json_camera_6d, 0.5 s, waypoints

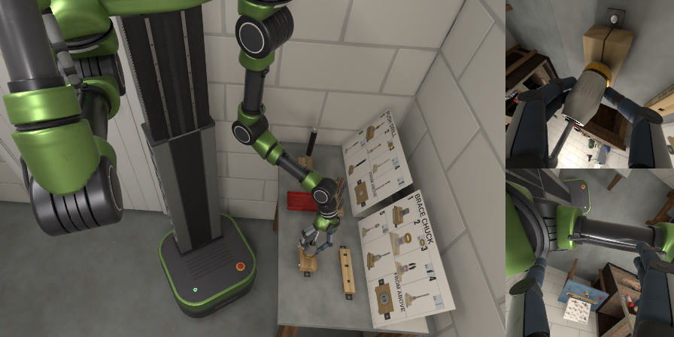R -324 -186 557, -4 63 78, 49 69 -53, 126, tips 0 -75 146, 12 74 147, -12 74 147. L 218 295 1242, -42 85 30, 90 36 24, 39, tips 0 28 144, 12 -27 146, -12 -30 147. Camera 2034, 4 -63 -78
{"right": {"position": [-0.324, -0.186, 0.557], "rotation": [0.873, -0.355, 0.335, 0.486, 0.693, -0.533], "gripper": 0.126, "thumb": [0.000, -0.075, 0.146], "index": [0.012, 0.074, 0.147], "middle": [-0.012, 0.074, 0.147]}, "left": {"position": [0.218, 0.295, 1.242], "rotation": [-0.090, -0.373, 0.923, 0.901, 0.365, 0.236], "gripper": 0.039, "thumb": [0.000, 0.028, 0.144], "index": [0.012, -0.027, 0.146], "middle": [-0.012, -0.030, 0.147]}}

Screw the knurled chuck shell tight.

{"right": {"position": [-0.323, -0.186, 0.557], "rotation": [0.873, -0.354, 0.334, 0.485, 0.693, -0.533], "gripper": 0.126, "thumb": [0.000, -0.075, 0.146], "index": [0.012, 0.074, 0.147], "middle": [-0.012, 0.074, 0.147]}, "left": {"position": [0.219, 0.296, 1.242], "rotation": [0.220, -0.328, 0.919, 0.786, 0.618, 0.032], "gripper": 0.050, "thumb": [0.000, 0.034, 0.144], "index": [0.012, -0.032, 0.146], "middle": [-0.012, -0.035, 0.147]}}
